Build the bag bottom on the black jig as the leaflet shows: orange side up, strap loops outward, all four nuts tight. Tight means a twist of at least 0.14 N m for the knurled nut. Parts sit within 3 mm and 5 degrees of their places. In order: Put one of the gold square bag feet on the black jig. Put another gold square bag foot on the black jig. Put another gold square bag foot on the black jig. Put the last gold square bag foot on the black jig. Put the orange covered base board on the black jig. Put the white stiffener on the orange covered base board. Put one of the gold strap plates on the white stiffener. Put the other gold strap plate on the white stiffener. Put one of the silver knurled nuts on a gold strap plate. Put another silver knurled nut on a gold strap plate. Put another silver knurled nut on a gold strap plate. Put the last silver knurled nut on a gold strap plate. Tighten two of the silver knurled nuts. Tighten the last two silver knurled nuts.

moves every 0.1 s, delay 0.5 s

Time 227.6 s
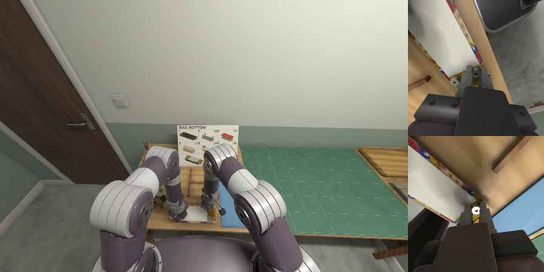C544 R508720331500600502577499564018e514593319 L470719319500600500423500436018e469592316

hold
hold
R500499499500500500510 L500499499500483500510e500500503
R500499499500497500507 L500499499500466500507
R500500499500484500500 L500499499500457500500
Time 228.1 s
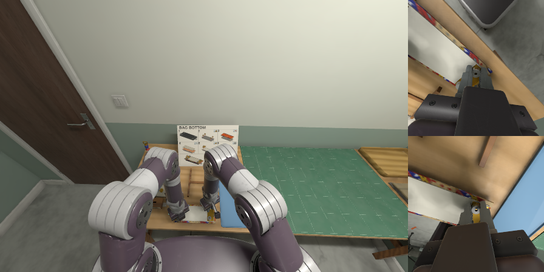C544 R508720331500600502585499553018e515593320 L470719320500600500415500448018e469592316

R500500499500469500500 L500500499500457500500
R501499499500461499500 L501499499500457500500e500500499
R501499499500459499500 L501499499500457500500
R501499499500460500500 L500499499500457500500
R500499499500463500500 L500499500501460500500
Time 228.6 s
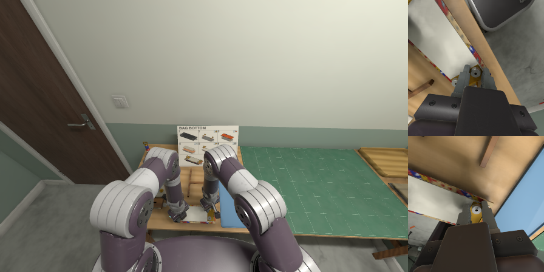C544 R508721331500600501580499560025e514594320 L470720319500600500441500419025e469593316

R500499499500476500500 L500499499500474500500
L501499499500490500500e502500505
hold
L500500499
hold
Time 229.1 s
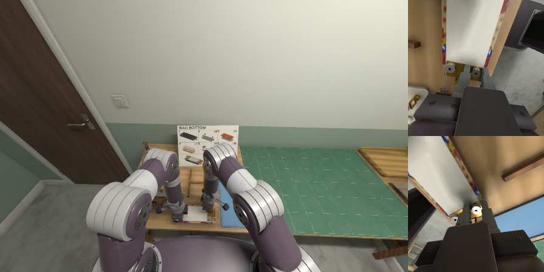C544 R508720331500600501521499598025e514594321 L470720320500600500514500401025e469593314

L500499499500504500485
L501499499500522500500
L501499499500543500500
L501499499500553500500e501500505
R501500499 L500499499500555500500
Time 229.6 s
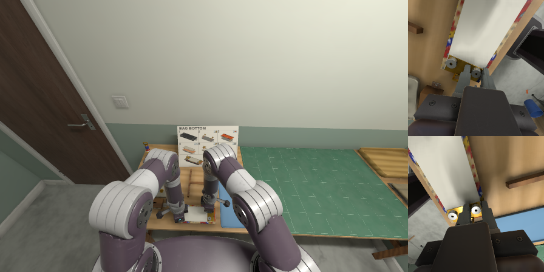C544 R508721331500600501513499599025e514595321 L469721319500600500523500403025e469594315

L500499499500556500500
L500499499500555500500
L500499499500555500500
L500499499500551500500e502500505
L500499499500533500500
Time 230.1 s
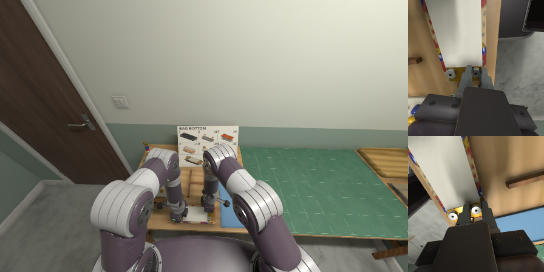C544 R508722331500600501513499599025e514595321 L470722319500600500454500411019e469595317

L500499498500513500500
hold
hold
L500499498500478500510
L500499498500455500507
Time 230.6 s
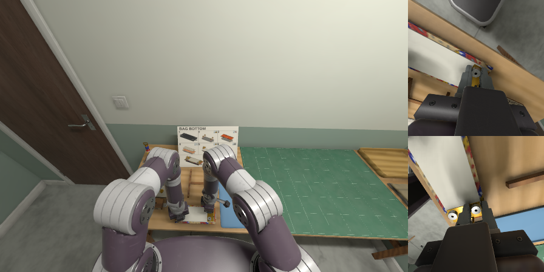C544 R508723331500600501513499599025e514596321 L470722320500600500402500478019e470595318

L500499499500445501500
L500499500500444501500
L501499500500445500500
L501499500500445500500
L500499499500445500500
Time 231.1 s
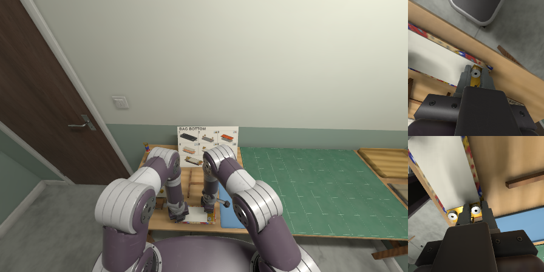C544 R508723331500600501513499599025e514596321 L470722319500600500412500452027e470595318

L500499499501448500500e499500498
L500499499500467500500
L501499499500487500500
hold
hold
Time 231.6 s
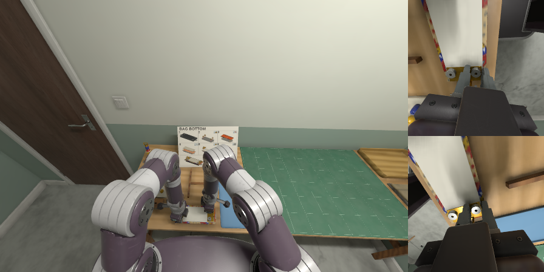C544 R508723331500600501513499599025e514596321 L470722320500600500494500400025e469595315

L500500499500523500484
L500500499500545500500
L500499500500555500500
L500499499500554500500
L500499499500489500500e500500500
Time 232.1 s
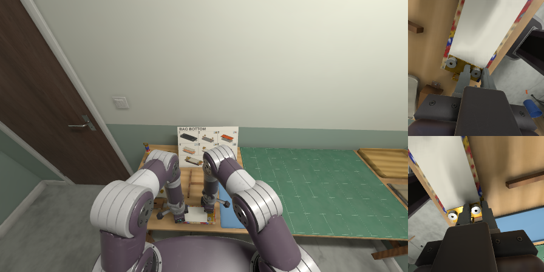C544 R508723331500600501513499599025e514596321 L470723319500600500524500403025e469595315

hold
hold
L501499499500499500500
hold
L501499499500499500510
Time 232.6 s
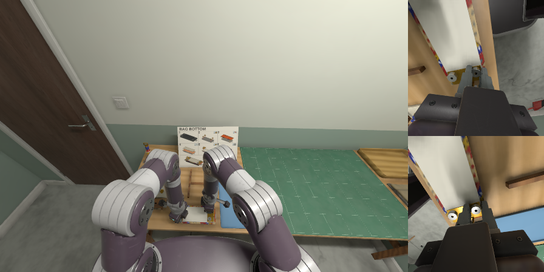C544 R508723331500600501513499599025e514596321 L470722319500600500468500405019e469595316

L501499499500500500507
hold
hold
L500500500500499500500
L500500500500497500500
L500499499500496500500
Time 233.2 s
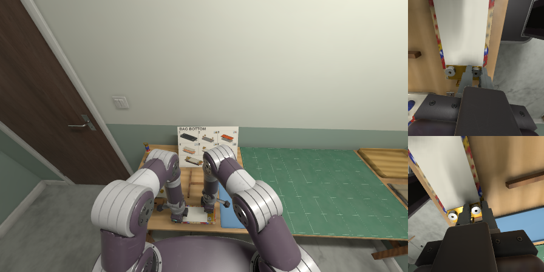C544 R508723331500600501513499599025e514596321 L470722319500600500483500401028e469595316

L500499499500497500500
hold
hold
R500499499500500500484
hold
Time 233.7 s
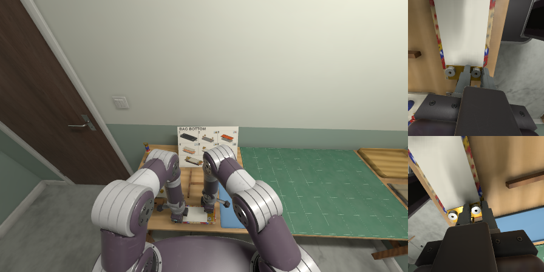C544 R508723331500600501513499599025e514596321 L470723320500600500485500401025e469595316

hold
R501499499500514500500
R501499499500537501500
R500499499500499500500
hold
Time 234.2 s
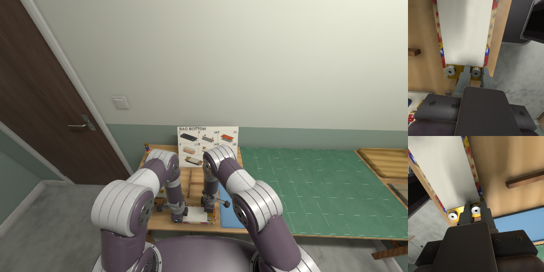C544 R508723331500600501513499599018e513596321 L470722320500600500487500401025e469595316

hold
hold
hold
L500499499500500500485
hold
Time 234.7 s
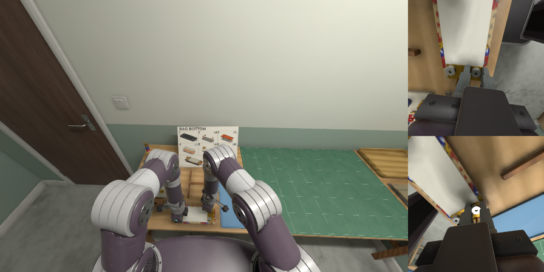C544 R508723331500600501521499598018e513596321 L470723319500600500487500401025e469595316

hold
hold
hold
L500499499500516500500
L500499499500539500500
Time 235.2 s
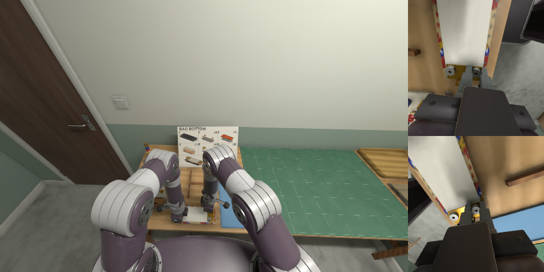C544 R508723331500600501519499598018e513596322 L469722319500600500487500401018e469595316

L501499499500553500500e500500501
R500499499500500500500 L500499499500489500500e500500501
hold
hold
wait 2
R501499499500523500500 L500499499500523500500
